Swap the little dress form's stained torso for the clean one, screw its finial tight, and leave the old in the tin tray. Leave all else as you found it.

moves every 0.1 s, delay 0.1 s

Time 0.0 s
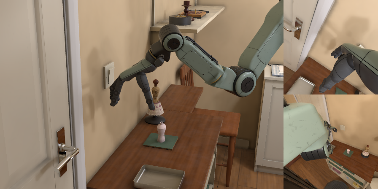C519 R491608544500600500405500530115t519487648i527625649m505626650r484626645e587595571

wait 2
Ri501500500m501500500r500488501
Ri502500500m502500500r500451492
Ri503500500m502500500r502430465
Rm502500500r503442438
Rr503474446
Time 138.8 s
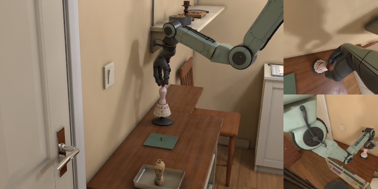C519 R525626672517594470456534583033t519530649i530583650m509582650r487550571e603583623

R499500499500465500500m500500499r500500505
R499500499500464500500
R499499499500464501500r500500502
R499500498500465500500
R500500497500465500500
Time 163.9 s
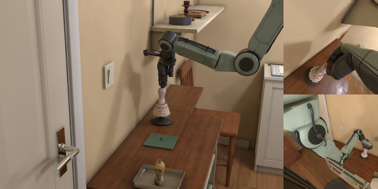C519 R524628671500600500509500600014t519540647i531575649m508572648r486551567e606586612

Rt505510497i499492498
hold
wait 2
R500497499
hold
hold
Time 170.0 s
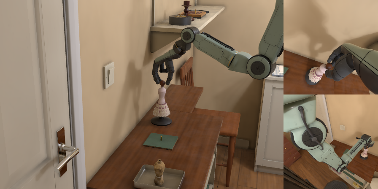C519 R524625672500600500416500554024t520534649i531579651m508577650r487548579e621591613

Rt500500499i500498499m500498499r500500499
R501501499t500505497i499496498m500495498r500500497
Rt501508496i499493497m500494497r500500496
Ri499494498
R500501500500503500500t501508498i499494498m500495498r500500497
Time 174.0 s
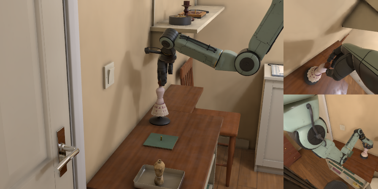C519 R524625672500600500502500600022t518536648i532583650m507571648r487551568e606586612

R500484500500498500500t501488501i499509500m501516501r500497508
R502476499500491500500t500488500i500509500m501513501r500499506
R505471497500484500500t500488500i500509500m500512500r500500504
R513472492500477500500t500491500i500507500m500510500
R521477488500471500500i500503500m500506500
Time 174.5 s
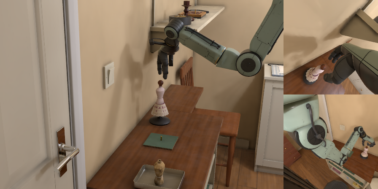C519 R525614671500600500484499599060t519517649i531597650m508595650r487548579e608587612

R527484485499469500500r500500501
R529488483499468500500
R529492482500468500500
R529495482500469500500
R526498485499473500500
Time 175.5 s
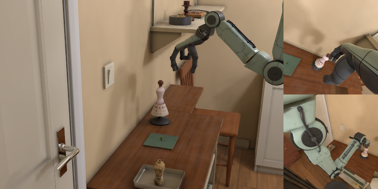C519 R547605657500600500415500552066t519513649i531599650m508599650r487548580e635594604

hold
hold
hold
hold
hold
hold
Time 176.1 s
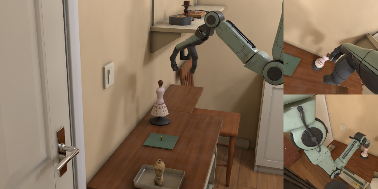C519 R547605657500600500415500552066t519513649i531599650m508599650r487548580e635594604

hold
hold
hold
hold
hold
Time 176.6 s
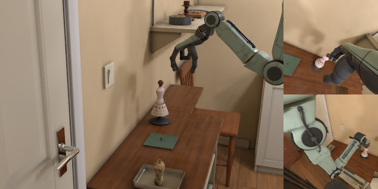C519 R547605657500600500415500552066t519513649i531599650m508599650r487548580e635594604

hold
hold
hold
hold
hold
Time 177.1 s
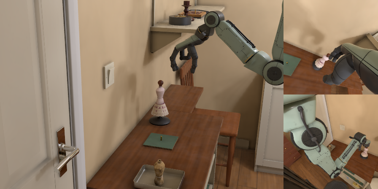C519 R547606657500600500415500552066t519513649i531599650m508599650r487548580e635594604

done
